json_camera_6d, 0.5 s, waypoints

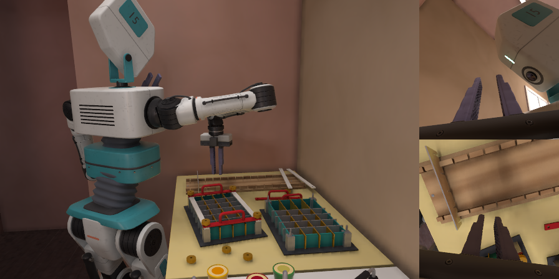R 34 139 1384, 4 98 21, 94 3 -33, 20. L -230 -261 1327, 48 -65 -59, -76 2 -64, 30. Base. Camera 1347, -3 -98 -21
{"right": {"position": [0.034, 0.139, 1.384], "rotation": [0.331, -0.206, 0.921, 0.943, 0.034, -0.332], "gripper": 0.020}, "left": {"position": [-0.230, -0.261, 1.327], "rotation": [-0.430, -0.760, 0.487, -0.765, 0.020, -0.644], "gripper": 0.030}, "base": [0.000, 0.000, 0.000]}

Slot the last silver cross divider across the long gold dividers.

{"right": {"position": [-0.056, 0.142, 1.480], "rotation": [-0.065, -0.212, 0.975, 0.998, -0.041, 0.057], "gripper": 0.020}, "left": {"position": [-0.230, -0.261, 1.327], "rotation": [-0.429, -0.761, 0.486, -0.765, 0.020, -0.644], "gripper": 0.030}, "base": [0.000, 0.000, 0.000]}
